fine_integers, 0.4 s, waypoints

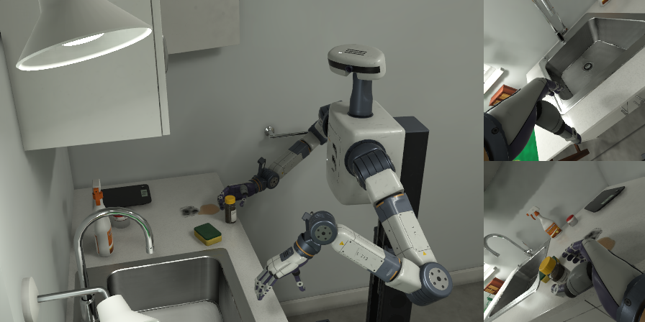R 452 -225 67, 31 93 -17, 95 -32 0, 64, tips 15 7 125, 21 86 125, 4 86 125, -12 86 122, -28 88 109. L 365 402 138, 0 0 -100, -100 0 0, 96, tips 15 12 123, 21 -106 124, 4 -106 125, -13 -107 122, -28 -104 102. Base. Camera 567 1603 1077, -8 -91 -42, -100 9 -2
45150,-22454,6662,-15886,-11475,-13369,6374,1519,692,12460,2093,8566,12541,411,8567,12546,-1241,8629,12169,-2752,8810,10912,36461,40218,13781,-22214,22212,13,9600,1501,1197,12309,2112,-10565,12424,396,-10619,12530,-1257,-10691,12154,-2816,-10436,10223,0,0,0

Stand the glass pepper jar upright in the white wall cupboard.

45757,-20302,6262,-15848,-11544,-13302,6013,1520,812,12463,2090,8529,12541,412,8549,12447,-1245,8546,12169,-2748,8791,10917,36455,40233,13803,-22216,22207,-7,9600,1501,1197,12309,2112,-10565,12424,396,-10619,12530,-1257,-10691,12154,-2816,-10436,10223,-1,-33,2
